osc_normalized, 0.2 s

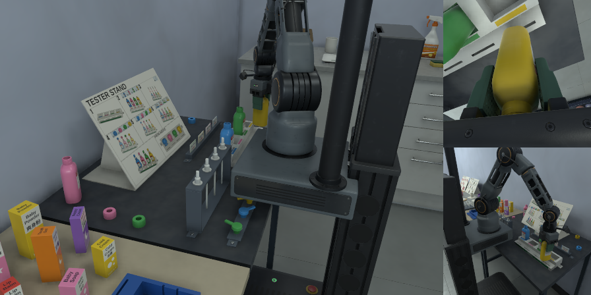R 224 -359 136, -1 0 -100, -30 -95 0, 41. Base. Camera -46 993 609, 27 -86 -44, -95 -31 2

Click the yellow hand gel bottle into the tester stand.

[0.092, -0.006, 0.009, -0.014, -0.002, -0.437, 0.31, 0.000, 0.000, 0.000]
